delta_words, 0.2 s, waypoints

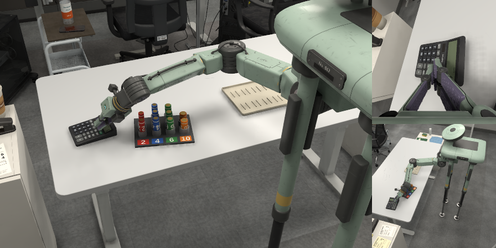R -316 897 1188, -63 73 27, 74 45 50, 0. Base. Camera 956, -1 61 80, 100 1 0

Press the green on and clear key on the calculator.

R right 1 down 14 away 1 tipaway 0 open 1 B500500500
